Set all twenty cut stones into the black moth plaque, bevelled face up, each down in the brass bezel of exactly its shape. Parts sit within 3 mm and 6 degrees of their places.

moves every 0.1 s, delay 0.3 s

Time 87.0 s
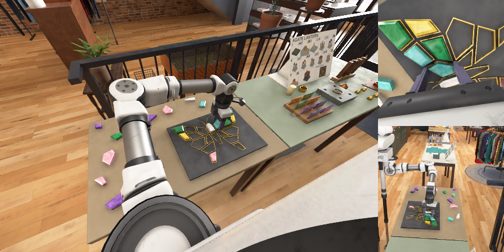C549 R536636371500600500525500403059e457562330

hold
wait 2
R500491500
R500483501500499500500
R497484507500495500500
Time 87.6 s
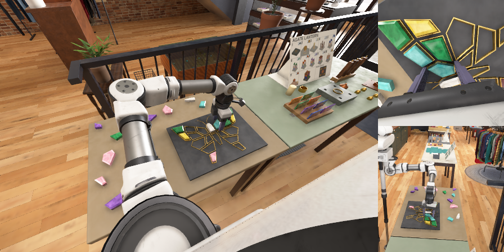C549 R536636371500600500525500403065e457562330

R493491516500489500486
R487494530500478500500
R482494542500468500500
R478496549500464500500
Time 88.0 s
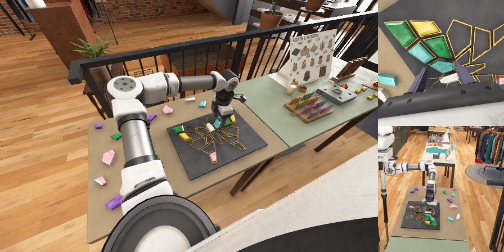C549 R535631373500600500530500405065e457560329

R477500551500462500500
R478504551500462501500
R479506548501465501500
R485506536501474501500
